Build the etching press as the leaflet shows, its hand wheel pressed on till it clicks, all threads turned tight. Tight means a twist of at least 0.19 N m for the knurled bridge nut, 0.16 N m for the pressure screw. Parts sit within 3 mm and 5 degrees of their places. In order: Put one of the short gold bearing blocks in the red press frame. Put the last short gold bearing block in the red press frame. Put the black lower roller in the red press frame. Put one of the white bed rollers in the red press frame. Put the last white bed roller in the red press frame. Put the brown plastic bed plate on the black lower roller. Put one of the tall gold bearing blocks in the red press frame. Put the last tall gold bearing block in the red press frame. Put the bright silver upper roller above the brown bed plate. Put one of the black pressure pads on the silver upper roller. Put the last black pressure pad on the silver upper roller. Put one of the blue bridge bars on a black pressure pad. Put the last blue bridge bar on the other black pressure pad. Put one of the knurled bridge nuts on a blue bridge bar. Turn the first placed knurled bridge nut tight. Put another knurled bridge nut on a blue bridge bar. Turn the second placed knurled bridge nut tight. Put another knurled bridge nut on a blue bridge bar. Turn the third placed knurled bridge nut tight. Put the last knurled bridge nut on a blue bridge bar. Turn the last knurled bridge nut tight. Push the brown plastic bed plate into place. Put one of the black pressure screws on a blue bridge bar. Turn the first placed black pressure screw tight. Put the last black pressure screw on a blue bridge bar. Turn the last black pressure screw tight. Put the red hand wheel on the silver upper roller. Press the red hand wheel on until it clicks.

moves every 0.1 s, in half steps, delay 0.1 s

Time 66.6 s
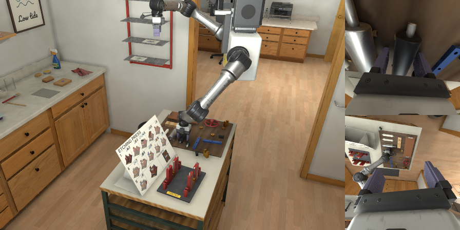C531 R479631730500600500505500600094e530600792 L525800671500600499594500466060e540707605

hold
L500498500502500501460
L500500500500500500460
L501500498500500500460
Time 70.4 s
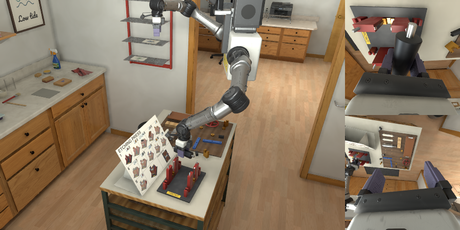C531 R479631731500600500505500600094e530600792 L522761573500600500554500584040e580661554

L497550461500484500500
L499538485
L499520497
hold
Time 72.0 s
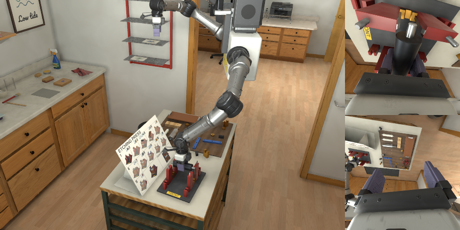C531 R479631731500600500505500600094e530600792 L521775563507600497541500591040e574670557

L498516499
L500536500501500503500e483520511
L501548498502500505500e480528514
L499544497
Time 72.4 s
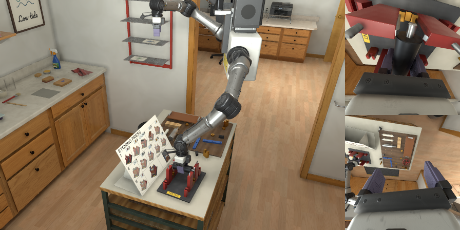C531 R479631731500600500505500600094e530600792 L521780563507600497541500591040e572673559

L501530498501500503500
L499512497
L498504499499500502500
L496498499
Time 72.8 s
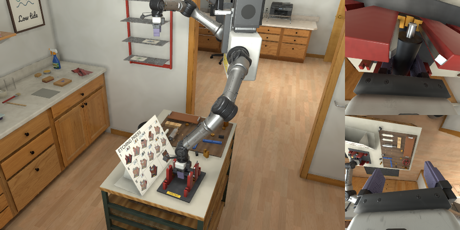C531 R479631731500600500505500600094e530600792 L521789563504600498541500591040e569678562

L496496499
L497494497501500503500
L496496499502500505500
hold
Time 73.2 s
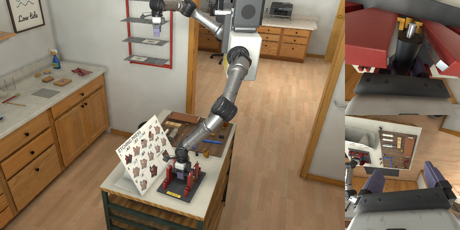C531 R479631731500600500505500600094e530600792 L521790563503600498542500591040e569679562

L499498497501500503500
L499508497501500503500
L501518498501500503500
L500520500
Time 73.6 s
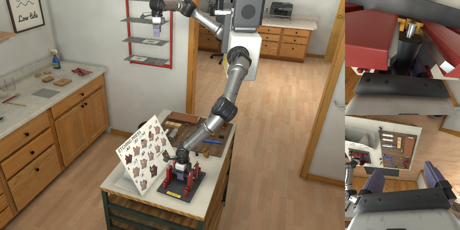C531 R479631731500600500505500600094e530600792 L521792563501600500541500591040e569680562

L499516497
L498508499
hold
hold
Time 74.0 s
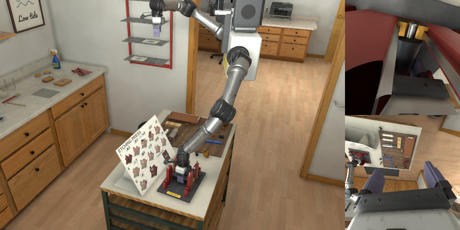C531 R479631731500600500505500600094e530600792 L521797563500600500542500591040e568684564

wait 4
L499494497
hold
hold
L499500497500500500510
hold
hold
hold
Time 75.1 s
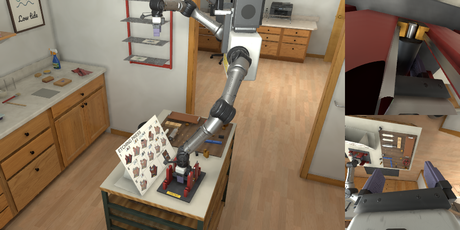C531 R479631731500600500505500600094e530600792 L521797563500600500542500591040e568684564

hold
hold
hold
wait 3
L501500503
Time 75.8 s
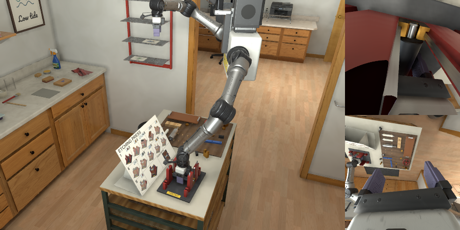C531 R478631730500600500505500600094e530600792 L521797563500600500542500591050e568684564

hold
hold
hold
L500480500
L500456500
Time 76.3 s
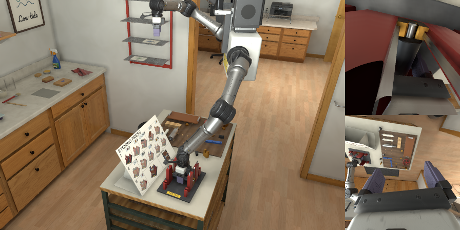C531 R478631730500600500505500600094e530600792 L521797563500600500542500591050e568684564

L499424497
L500404500
L502392505500502500500
L506400519500506500490
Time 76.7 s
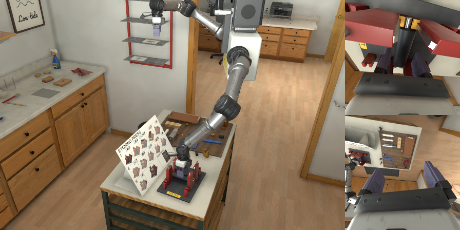C531 R478631730500600500505500600094e530600792 L521782563500600500542500591050e573673559

L517436553500516500500
L529476587501526498500
L536504608501532498500
L535514610502534501500e485514507
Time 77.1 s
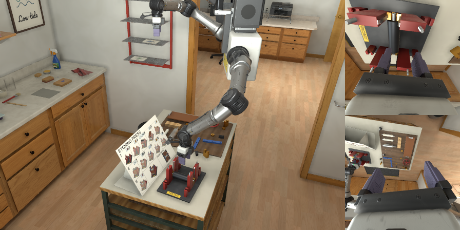C531 R478631730500600500505500600094e530600792 L524768573500600499551500586048e579664555

L531516609502534501500
L525516609500534500500
L520518609501536498500
L515518612501536498500
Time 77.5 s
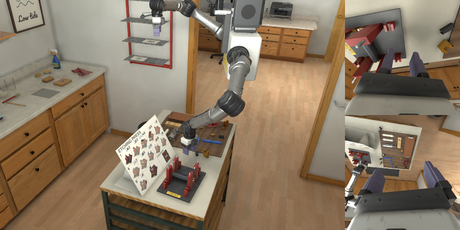C531 R478631730500600500505500600094e530600792 L531771597500600499571501570040e575669557

L507518611500536500500
L498520612502538501500
L486518610502538501500e438552550
L476518608500538500500
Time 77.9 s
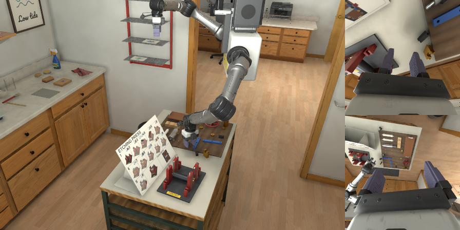C531 R479631730500600500505500600094e530600792 L532775620500600500588500548040e566680564

L467518605500538500500
L460518600500538500500
L450518597500536500500
L442516596500536500500
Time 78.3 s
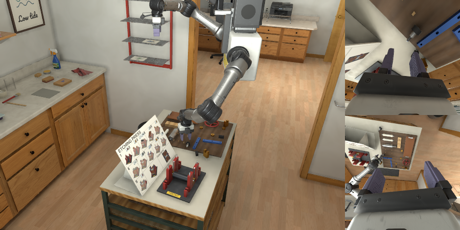C531 R479631730500600500505500600094e530600792 L526779642500600500598500522040e552691577

L435516592500536500500
L430516588500534500500e436516590
L428516583499534502500e440510591
L424516581499534502500
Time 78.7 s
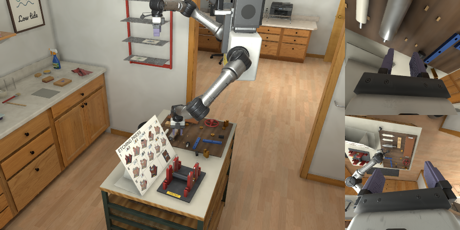C531 R479631730500600500505500600094e530600792 L512783662501600500600499496040e538697596

L426520577500532500500
L429524573502530501500
L450530552502520501500
L471532528499512502500
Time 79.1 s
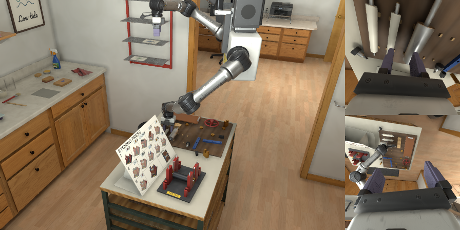C531 R478631731500600500505500600094e530600792 L497787678501600500596499472040e528699616

L490522509
hold
hold
hold
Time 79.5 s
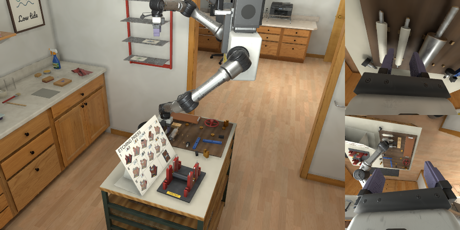C531 R479631730500600500505500600094e530600792 L493792682500600500594500467040e527701623

L497510501
L495522502502502501500
L497528503
L498528499
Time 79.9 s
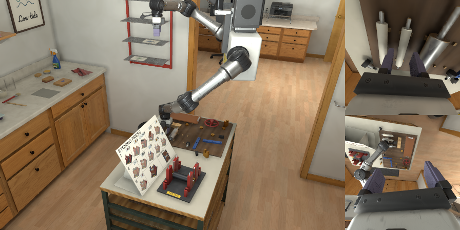C531 R478631730500600500505500600094e530600792 L492794683500600500594500467040e528703625

L500528500
L500524500
L500514500
hold
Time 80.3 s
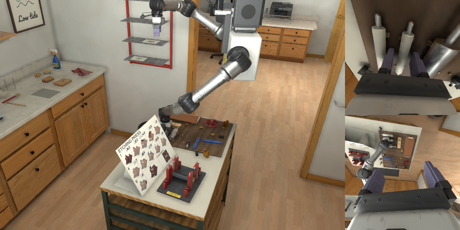C531 R479631731500600500505500600094e530600792 L492800683500600501594500466040e529706628

hold
L500500500500500500460
hold
hold
hold
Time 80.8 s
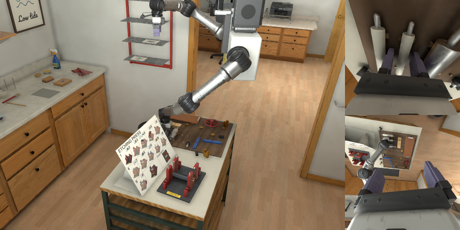C531 R479631730500600500505500600094e530600792 L492800683500600501594500466039e530706628

hold
hold
hold
hold
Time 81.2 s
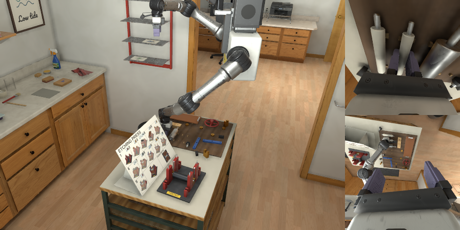C531 R479631730500600500505500600094e530600792 L492800683500600501594500466019e530706628

L501478498500498500500
L505456491500496500500
L512442460500484500500e493466432
L525442430501470498500
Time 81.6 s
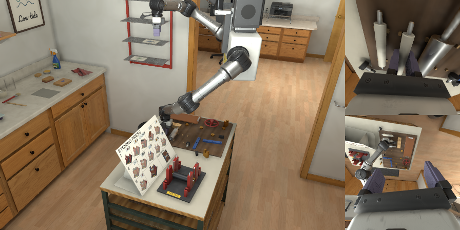C531 R478631731500600500505500600094e530600792 L493794681499600501595501469019e529704625

L534448410501462498500
L537456409501462498500
L537464409499460497500
L535466408500460500500
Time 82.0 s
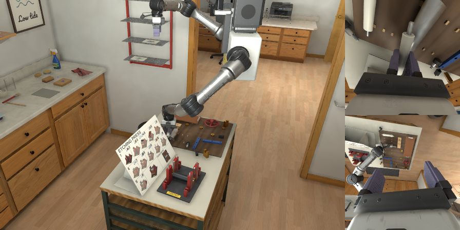C531 R479631730500600500505500600094e530600792 L500784663500600501600500495019e533697604

L536470407500460500500
L538474405501460498500e548466419
L537478409501460498500
L535482408500462500500
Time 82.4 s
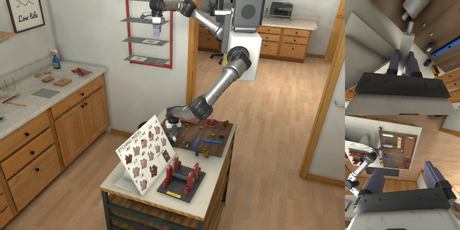C531 R479631730500600500505500600094e530600792 L508778643500600501597500525019e543691585

L535488408500462500500
L535492408500460500500
L535496408500460500500
L537500407501460498500
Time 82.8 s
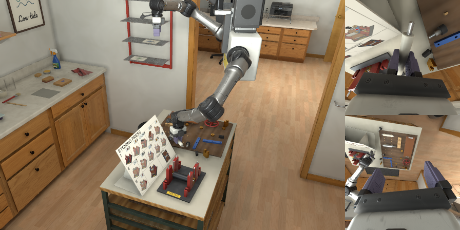C531 R478631730500600500505500600094e530600792 L515775624499600500585500552019e555684571

L537504409501460498500
L535506408500460500500
L537510409498462499500
L535514408498462499500
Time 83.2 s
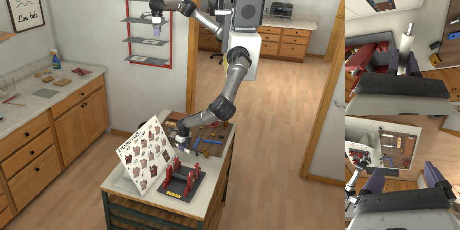C531 R479631731500600500505500600094e530600792 L523776605500600500567500575019e567678562

L534522410500462500500
L534528417500464500500
L523536442500476500500e508498496
L509538474500488500500
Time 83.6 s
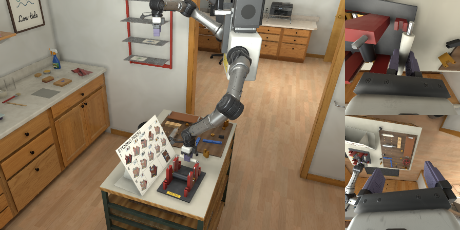C531 R479631730500600500505500600094e530600792 L530781586500600500545500590019e575674558

L501524496
L503508499
hold
hold
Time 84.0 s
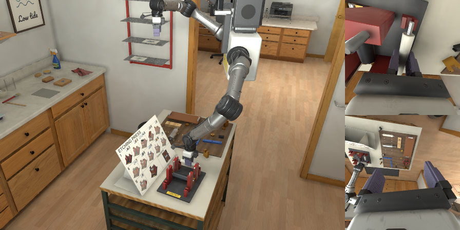C531 R479631730500600500505500600094e530600792 L531785585500600500542500591019e574675559

L500502500499500497500
L501504498498500495500
L501506498498500493500
L500508500498500493500
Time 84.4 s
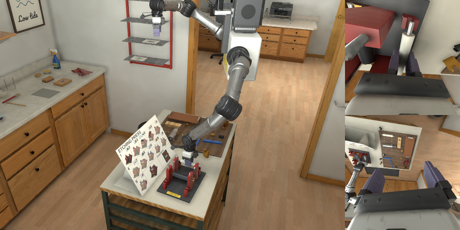C531 R479631730500600500505500600094e530600792 L531786584502600499542500591019e574676559

L499506502
L497506501
L498504499499500502500
hold
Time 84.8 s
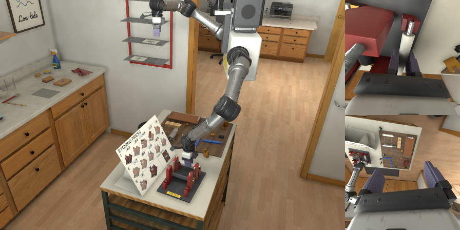C531 R479631730500600500505500600094e530600792 L531788585505600498542500591019e572677560

L500502500501500503500
L500504500502500505500
L500506500502500505500
L502508501
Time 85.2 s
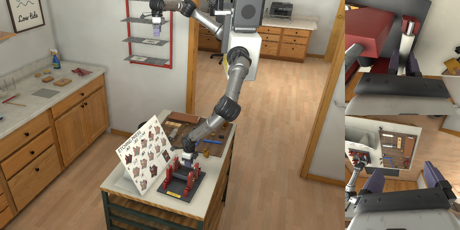C531 R479631730500600500505500600094e530600792 L531788585502600499542500591019e573677560

L502516501501500503500
L502520501
L501514498
L500506500
